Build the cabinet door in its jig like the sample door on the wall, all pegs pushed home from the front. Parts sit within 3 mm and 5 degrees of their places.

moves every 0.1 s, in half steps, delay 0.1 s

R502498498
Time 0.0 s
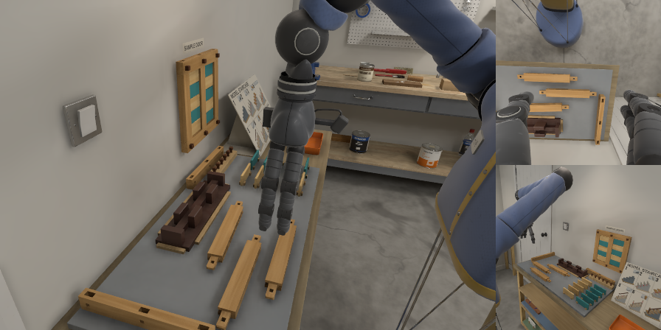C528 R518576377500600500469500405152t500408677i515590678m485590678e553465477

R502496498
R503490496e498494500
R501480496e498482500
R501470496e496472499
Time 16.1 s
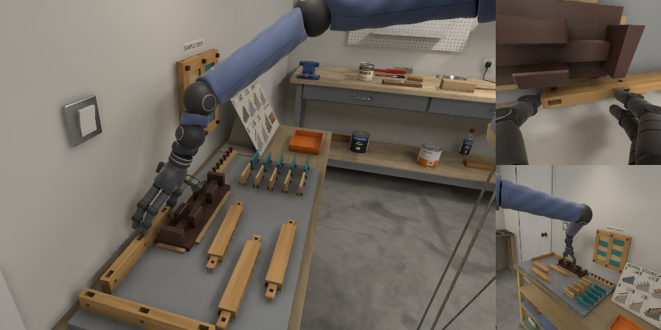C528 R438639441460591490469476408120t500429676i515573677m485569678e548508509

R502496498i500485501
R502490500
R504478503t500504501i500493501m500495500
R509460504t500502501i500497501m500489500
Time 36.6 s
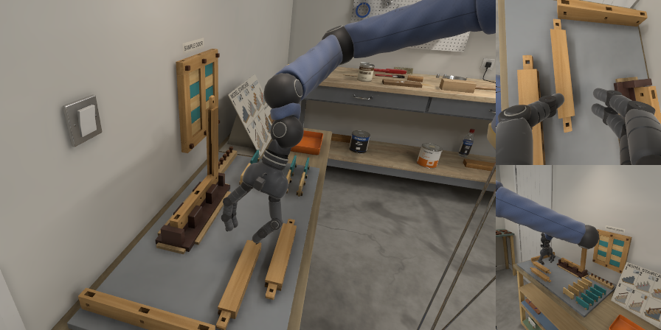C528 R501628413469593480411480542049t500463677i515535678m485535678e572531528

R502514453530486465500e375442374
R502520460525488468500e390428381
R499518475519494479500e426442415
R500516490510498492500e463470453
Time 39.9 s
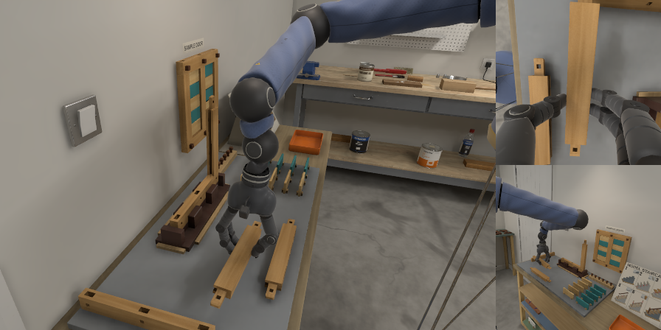C528 R500631404488599493406491533033t500471676i515527678m485527678e548517506

R482472519462518537500e624546620
R479470520461520539500e634552610
R477466522459524538500e643558599
R477464524460526537500e640560582
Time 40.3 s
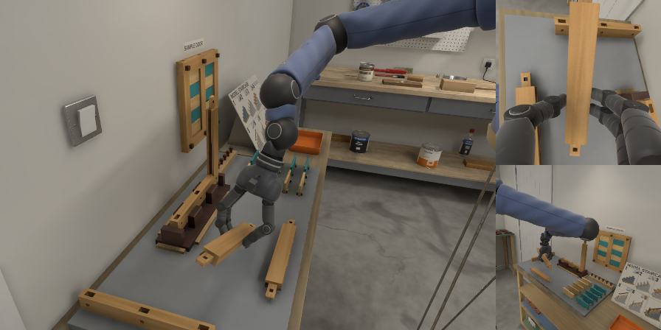C528 R496625407461587471415478548033t500471676i515527678m485527678e571525530

R472460527460530535500e628560561
R468458528460532535500e615560545
R466456528462536533500
R466456526465540531500
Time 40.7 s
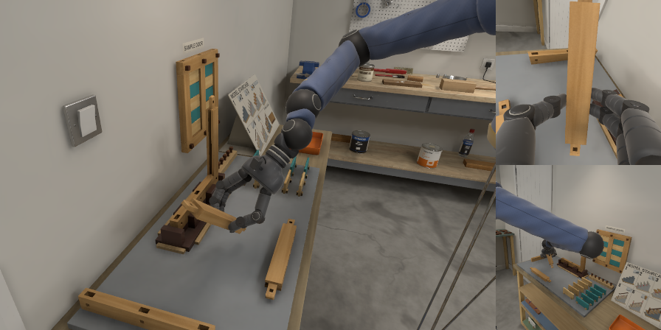C528 R489616412435565461434476571033t500471676i515527678m485527678e596536543

R465456523469542532500
R467460522475544532500e539588469
R472464519479546530500e520594451
R476470515482544529500e508602434
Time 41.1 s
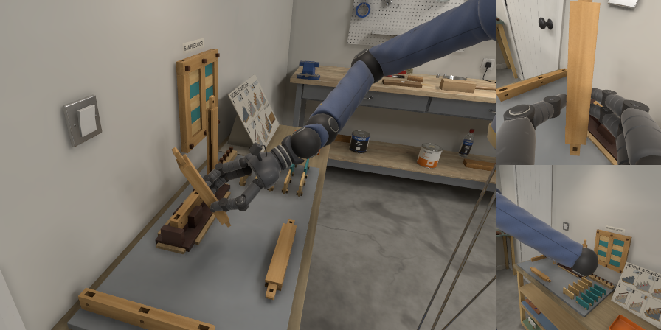C528 R480606418413541472463483591033t500471676i515527678m485527678e608552541

R481476512486544530500e497608418
R483478511490544531500
R482480508490544529500
R480482506492546531500
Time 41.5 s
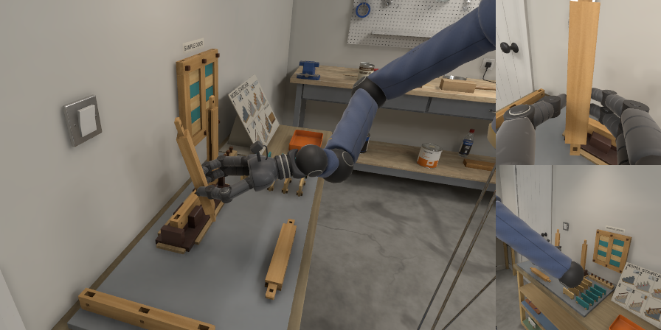C528 R475599422402521497494490599033t500471676i515527678m485527678e607572525

R476486505494544529500e489612355
R470496508495536523500e504592374
R465506511497526516500e510566404
R469510510e510538443
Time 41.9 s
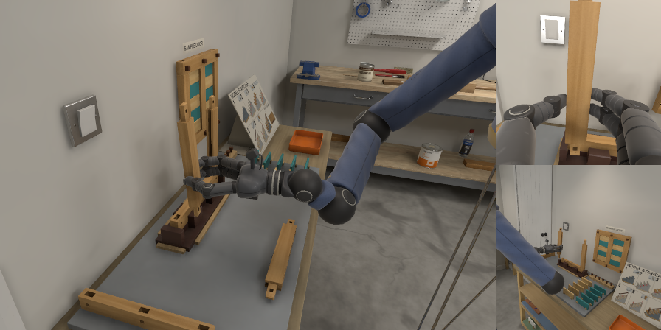C528 R469596425403503523523498597033t500471676i515527678m485527678e605593499

R478508506e508520473
R491504502e502508488
hold
hold
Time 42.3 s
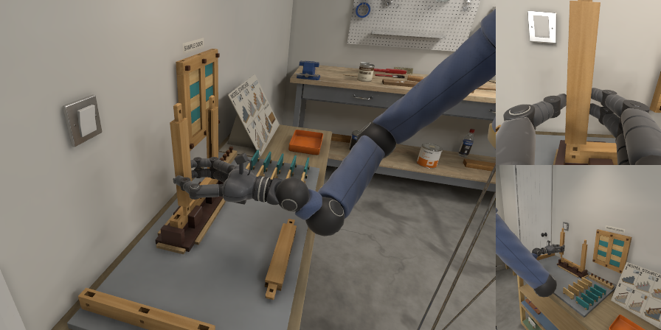C528 R464598427404500529529499596033t500471676i515527678m485527678e607599492

hold
R490498500500500502500e501502496
R479500502e506508491
R474504505e509512486
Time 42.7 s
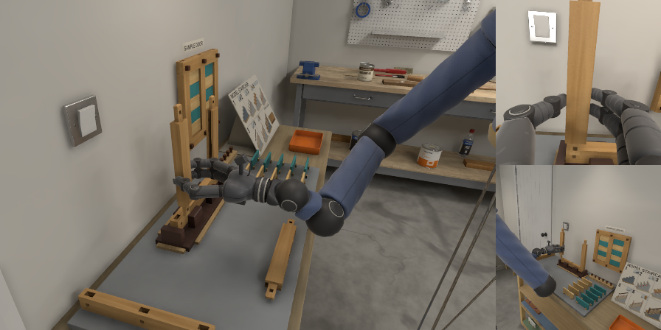C528 R464598427404500529529499596033t500471676i515527678m485527678e607599491

R474506505502500502500e504506491
R483512503
R494516501
R500516498
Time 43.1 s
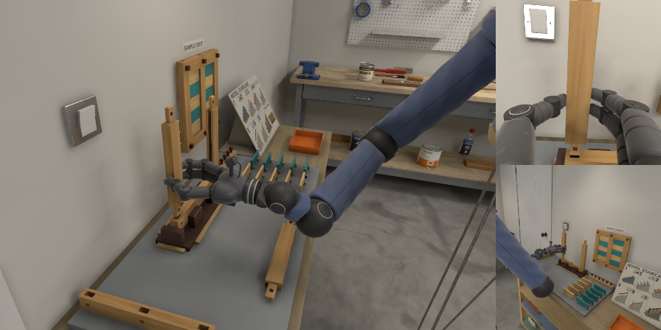C528 R458600429404498529529499596033t500471676i515527678m485527678e608601488

R500510498
R502504498
R502500498
hold
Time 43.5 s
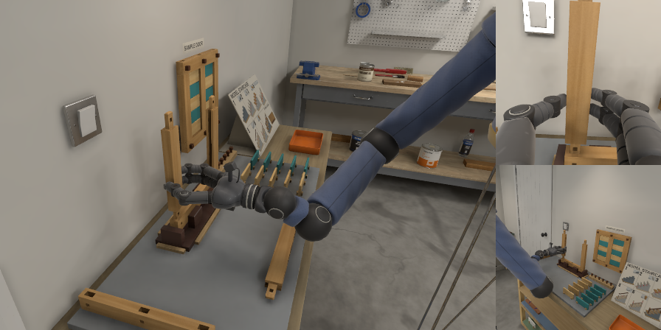C528 R457604429404498529529499596033t500471676i515527678m485527678e608601487

hold
R501504496
R501512496
R502522498
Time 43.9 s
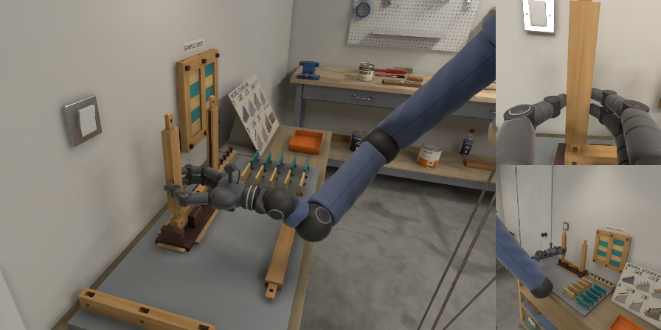C528 R457605429404498529529499596033t500471676i515527678m485527678e609602487

R502528498t500519494i500485496m500485496e502502500
R501526496t500506498i500495499m500495499
R500516498t500499500i500501500m500501500
R500506498t500498500i500502500m500502500
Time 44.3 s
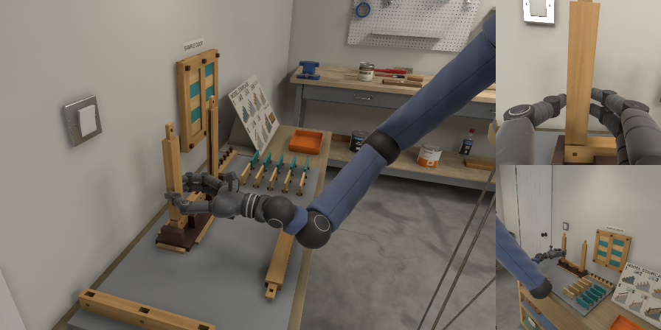C528 R457611429404498529529499596034t500470676i515527678m485527678e609602486

Rt500498500i500503500m500503500
R501498496t500497500i500504500m500504500
Rt500491500i500508500m500508500
Rt500493500
Rt500496500
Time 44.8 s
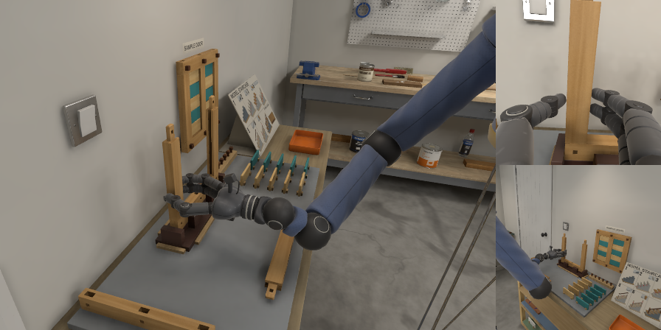C528 R457611429404498529529499596045t500465676i515533678m485532678e609603486

hold
R509498496
R518498493
R535494487500498500500
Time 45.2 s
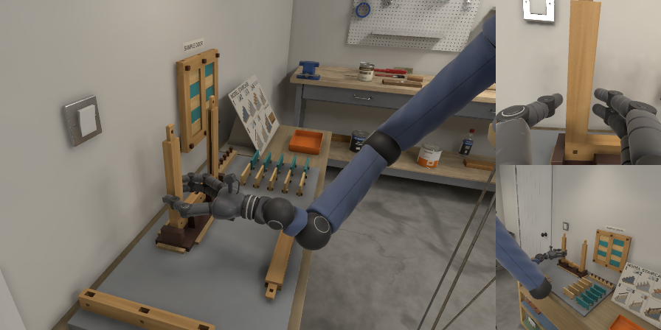C528 R458611429404498529529499596053t500461676i515537678m485537678e610603486

R557490481502498498500i500499500m500499500e528504514
R567488483509494496500t500501500i500498500e532496533
R560488486519486490500t500506499i500495499m500495499e531482558
R547492491528478483500t500502500i500498500m500498500e528464583
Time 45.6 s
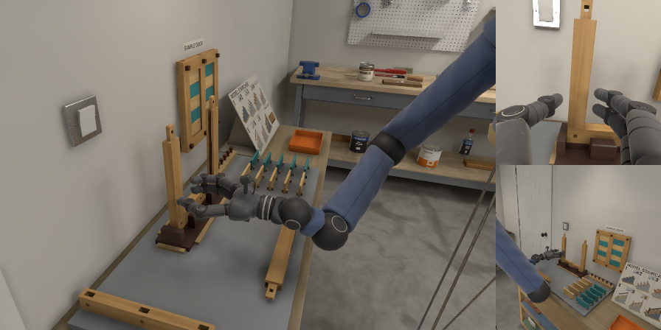C528 R468610426404499527527496596053t500461676i515537678m485537678e616604489

R533500497537472479500t500506499i500495499m500495499e520444602
R526504501541468478500t500499500i500501500m500501500e511428613
R524504501544466476500
R524504501545464479500t500497501
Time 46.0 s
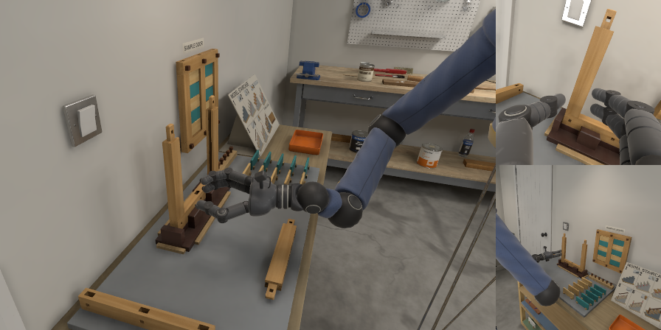C528 R476610425401509509506470595044t500466676i515533678m485533677e620594508

R524504501547464481500t500499501
R526506501546462485500e501406594
R526506501546462487500e498404587
R524506503547462489500e498408577
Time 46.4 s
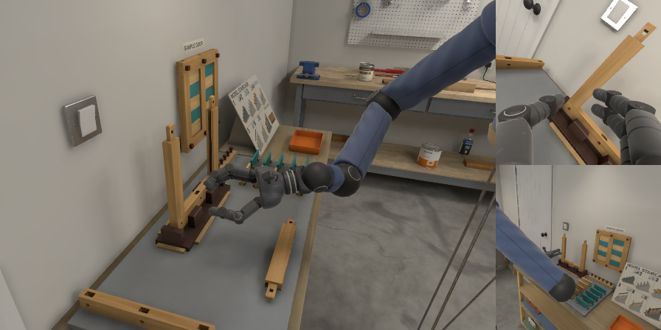C528 R482612425403523490478441577049t500464677i515535678m485535678e621577527

R524506501547462489500e497412565
R527506499548462494500e496418556
R526506501548462496500
R527508499547462498500
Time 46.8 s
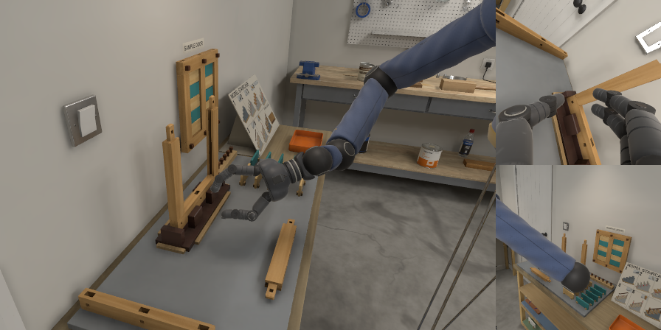C528 R487614425409534475458421544048t500464677i515535678m485535678e620560540

R527506499547462500500
R526506501547462502500e489436532
R527506499545460501500
R525506499544460503500
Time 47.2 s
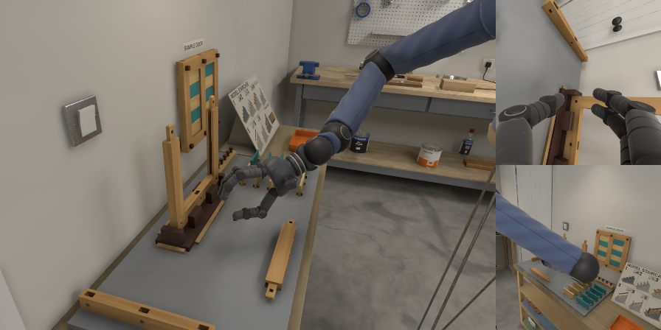C528 R494617425417545466452412501048t500464677i515535678m485535678e619548547

R525506499544462505500
R527506499544462505500
R527506497544460505500
R527506497544460505500e479452512
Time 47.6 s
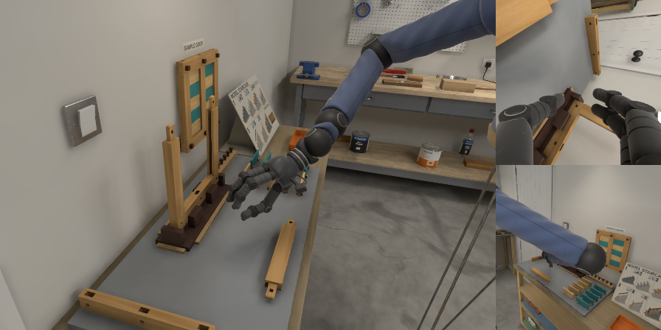C528 R499619425426554460461417460048t500464677i515535678m485535678e617539551

R527508497543460507500e476454509
R525506497542460507500
R525506497542458505500
R525506497540458504500
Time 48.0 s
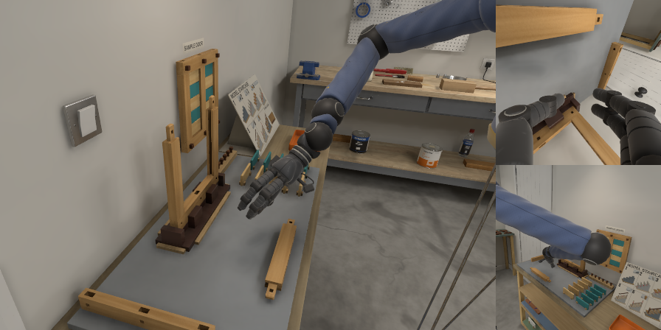C528 R505621425435564458483434427048t500464677i515535678m485535678e612530553

R526506495540458502500
R527506496538456502500e460456496
R525506497538456502500e455454493
R526506495539456500500
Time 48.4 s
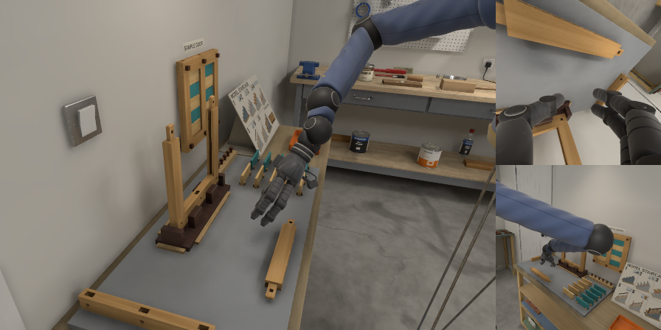C528 R511624425446574460512459410048t500464677i515535678m485535678e605522553

R526506495537454498500
R526504495536454495500
R524504495536454493500e425450468
R524506493537452491500
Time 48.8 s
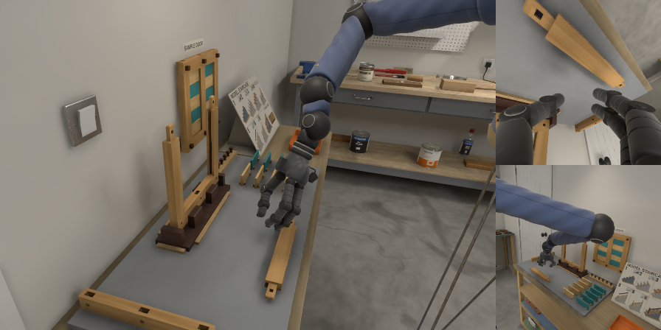C528 R517626425459584465543484411048t500464677i515535678m485535678e594514549

R522506492535452489500
R522506492533452487500
R522504494532452482500
R522506494531452480500e407452427
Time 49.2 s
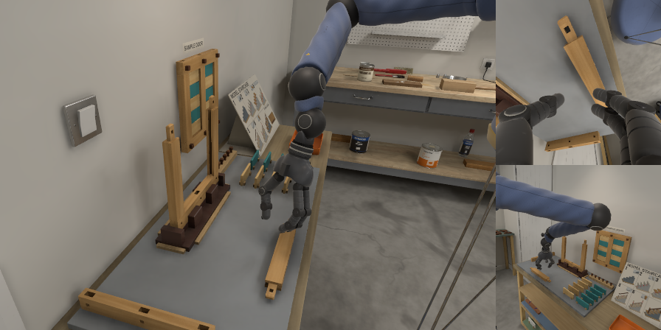C528 R522628425475594476572501430048t500464677i515535678m485535678e577505540

R520506492531454478500
R520510494529458479500
R518516493524462483500
R513522497517474487500
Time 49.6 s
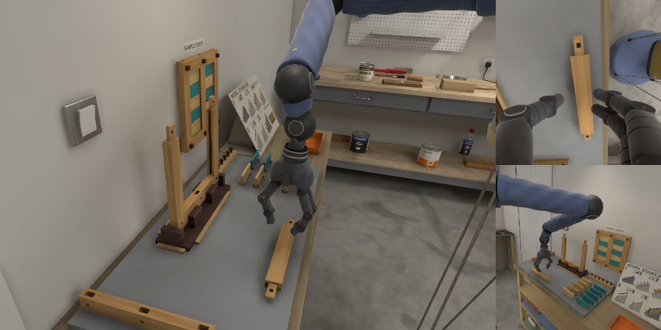C528 R527630425495600492591501459048t500464677i515535678m485535678e558496524

R506522499508486493500
R504514501
R504504499
R503500496502500500500
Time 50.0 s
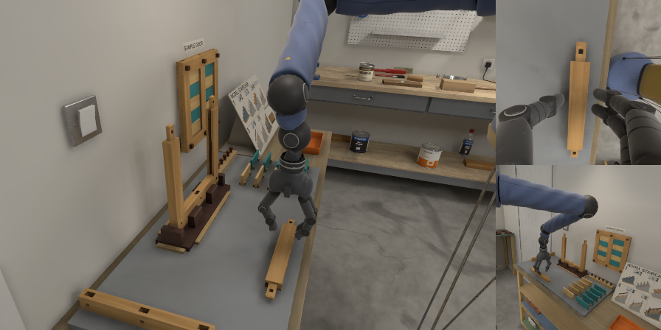C528 R529635426502600499596498472048t500464677i515535678m485535678e552497517

hold
hold
hold
R500508498
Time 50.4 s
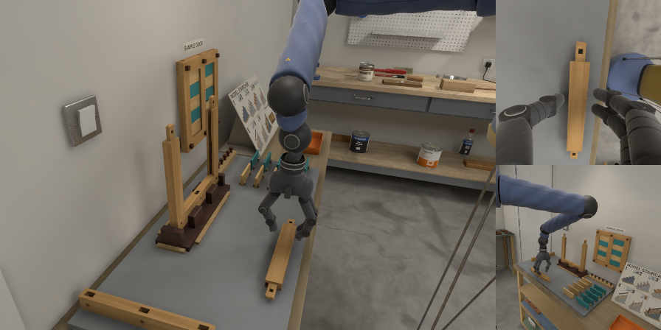C528 R529635425502600500596498472048t500464677i515535678m485535678e552497516

R500522500
R502534500
R500536500t500505500i500496501m500497501
R500530498m500496501e499516496
